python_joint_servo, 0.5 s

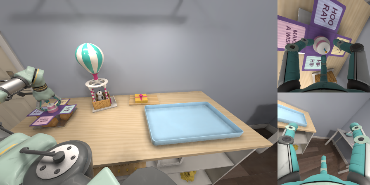R joints 6 47 69 138 -120 106 -121, 344 -426 300, 94 31 -13, 31 -95 2, 142, tips 0 -82 147, 71 41 147, -71 41 147. L joints 78 122 -77 77 -131 100 23, 45 831 121, -4 32 -95, -12 94 32, 59, tips 0 37 146, 33 -19 146, -33 -19 146. Torso joints 254. Base. Head 43 31. Camera 87 62 513, 63 58 -52, 68 -74 0
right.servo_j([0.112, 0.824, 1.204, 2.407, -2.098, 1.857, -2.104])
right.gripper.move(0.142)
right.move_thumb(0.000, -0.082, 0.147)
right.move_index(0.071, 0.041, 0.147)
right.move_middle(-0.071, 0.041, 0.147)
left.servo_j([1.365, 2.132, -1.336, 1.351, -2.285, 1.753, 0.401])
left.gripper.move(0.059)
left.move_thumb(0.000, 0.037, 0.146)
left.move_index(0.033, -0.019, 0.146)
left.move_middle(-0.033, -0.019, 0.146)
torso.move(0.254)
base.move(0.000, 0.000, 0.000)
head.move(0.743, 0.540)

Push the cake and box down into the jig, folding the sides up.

left.servo_j([0.985, 1.938, -1.080, 0.726, -2.088, 2.058, -0.143])
left.gripper.move(0.017)
left.move_thumb(0.000, 0.015, 0.146)
left.move_index(0.013, -0.008, 0.146)
left.move_middle(-0.013, -0.007, 0.147)
